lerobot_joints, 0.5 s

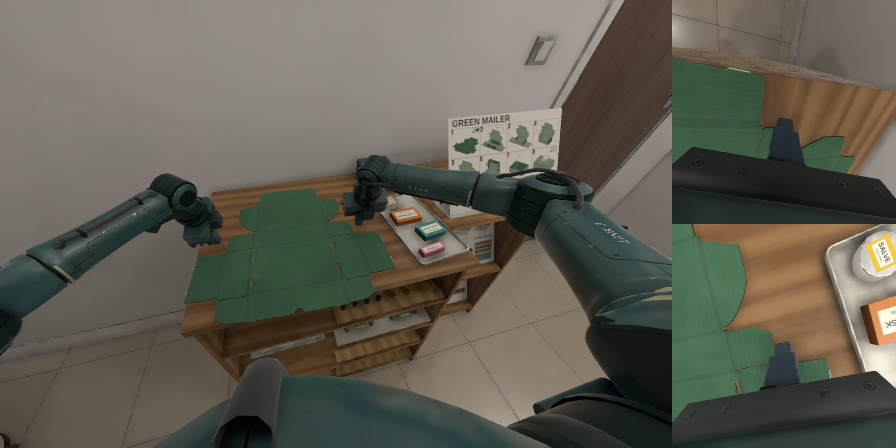R joints 76 37 -88 78 -113 69 -133, 603 -224 34, 31 -1 -95, -5 -100 0, 0. L joints 69 27 -73 68 60 -74 126, 630 178 36, 31 -3 -95, 95 -6 31, 0. Torso joints 364. Base. Head -15 42. Camera 110 -22 499, 72 -19 -67, -26 -97 0
{"right_j1.pos": 76.5, "right_j2.pos": 37.2, "right_j3.pos": -88.2, "right_j4.pos": 77.8, "right_j5.pos": -112.6, "right_j6.pos": 68.5, "right_j7.pos": -132.5, "right_grip.pos": 0, "left_j1.pos": 69.0, "left_j2.pos": 27.4, "left_j3.pos": -72.8, "left_j4.pos": 68.0, "left_j5.pos": 60.4, "left_j6.pos": -74.1, "left_j7.pos": 125.7, "left_grip.pos": 0, "t1.pos": 364.4, "forward.pos": 0.0, "left.pos": 0.0, "turn_left.pos": 0.0, "pan.pos": -15.0, "tilt.pos": 42.1}

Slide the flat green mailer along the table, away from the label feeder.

{"right_j1.pos": 74.2, "right_j2.pos": 36.2, "right_j3.pos": -89.0, "right_j4.pos": 75.6, "right_j5.pos": -113.8, "right_j6.pos": 65.9, "right_j7.pos": -132.6, "right_grip.pos": 0, "left_j1.pos": 66.8, "left_j2.pos": 26.1, "left_j3.pos": -73.1, "left_j4.pos": 65.4, "left_j5.pos": 59.2, "left_j6.pos": -71.4, "left_j7.pos": 124.9, "left_grip.pos": 0, "t1.pos": 364.4, "forward.pos": 0.0, "left.pos": 0.0, "turn_left.pos": 0.0, "pan.pos": -15.0, "tilt.pos": 42.1}
